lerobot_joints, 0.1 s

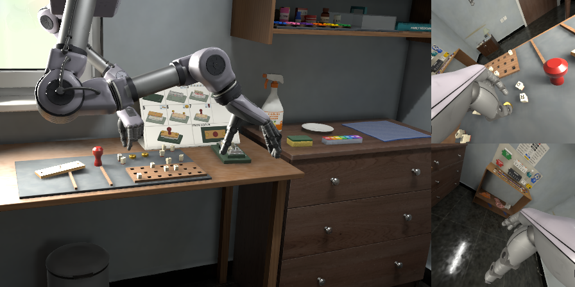R joints -19 28 129 16 -71 18, 384 -348 1072, 0 0 -100, 100 0 0, 96, tips 15 -12 123, 26 105 124, 5 106 125, -16 106 122, -40 102 103. L joints -54 38 109 75 -32 -78, 95 344 865, 0 0 -100, -56 83 0, 11, tips 15 -28 125, 22 -65 126, 5 -43 74, -11 -40 66, -27 -38 60. Torso joints 668. Base. Camera 127 -1410 1413, 16 94 -29, 99 -15 6
{"right_j1.pos": -18.7, "right_j2.pos": 28.1, "right_j3.pos": 129.4, "right_j4.pos": 16.3, "right_j5.pos": -71.3, "right_j6.pos": 18.4, "right_grip.pos": 100, "right_thumb_x.pos": 15.0, "right_thumb_y.pos": -12.1, "right_thumb_z.pos": 123.1, "right_index_x.pos": 25.9, "right_index_y.pos": 105.4, "right_index_z.pos": 124.4, "right_middle_x.pos": 5.0, "right_middle_y.pos": 106.3, "right_middle_z.pos": 125.3, "right_ring_x.pos": -16.1, "right_ring_y.pos": 106.2, "right_ring_z.pos": 121.7, "right_little_x.pos": -39.7, "right_little_y.pos": 102.0, "right_little_z.pos": 103.2, "left_j1.pos": -53.7, "left_j2.pos": 38.1, "left_j3.pos": 109.4, "left_j4.pos": 74.7, "left_j5.pos": -32.1, "left_j6.pos": -77.6, "left_grip.pos": 12, "left_thumb_x.pos": 15.2, "left_thumb_y.pos": -28.0, "left_thumb_z.pos": 124.6, "left_index_x.pos": 22.0, "left_index_y.pos": -65.0, "left_index_z.pos": 125.9, "left_middle_x.pos": 5.0, "left_middle_y.pos": -43.2, "left_middle_z.pos": 74.1, "left_ring_x.pos": -11.3, "left_ring_y.pos": -40.2, "left_ring_z.pos": 65.7, "left_little_x.pos": -27.1, "left_little_y.pos": -37.7, "left_little_z.pos": 59.6, "t1.pos": 668.2, "forward.pos": 0.0, "left.pos": 0.0, "turn_left.pos": 0.0}

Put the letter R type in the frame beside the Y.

{"right_j1.pos": -18.6, "right_j2.pos": 28.0, "right_j3.pos": 129.4, "right_j4.pos": 16.2, "right_j5.pos": -71.3, "right_j6.pos": 18.3, "right_grip.pos": 100, "right_thumb_x.pos": 15.0, "right_thumb_y.pos": -12.0, "right_thumb_z.pos": 123.1, "right_index_x.pos": 25.9, "right_index_y.pos": 105.4, "right_index_z.pos": 124.4, "right_middle_x.pos": 5.0, "right_middle_y.pos": 106.3, "right_middle_z.pos": 125.3, "right_ring_x.pos": -16.1, "right_ring_y.pos": 106.2, "right_ring_z.pos": 121.8, "right_little_x.pos": -39.7, "right_little_y.pos": 102.0, "right_little_z.pos": 103.2, "left_j1.pos": -55.3, "left_j2.pos": 37.7, "left_j3.pos": 108.8, "left_j4.pos": 77.6, "left_j5.pos": -34.5, "left_j6.pos": -85.6, "left_grip.pos": 11, "left_thumb_x.pos": 15.2, "left_thumb_y.pos": -27.5, "left_thumb_z.pos": 124.6, "left_index_x.pos": 21.9, "left_index_y.pos": -64.9, "left_index_z.pos": 125.2, "left_middle_x.pos": 5.0, "left_middle_y.pos": -43.7, "left_middle_z.pos": 73.5, "left_ring_x.pos": -11.6, "left_ring_y.pos": -40.9, "left_ring_z.pos": 65.0, "left_little_x.pos": -27.1, "left_little_y.pos": -37.8, "left_little_z.pos": 59.6, "t1.pos": 668.2, "forward.pos": 0.0, "left.pos": 0.0, "turn_left.pos": 0.0}
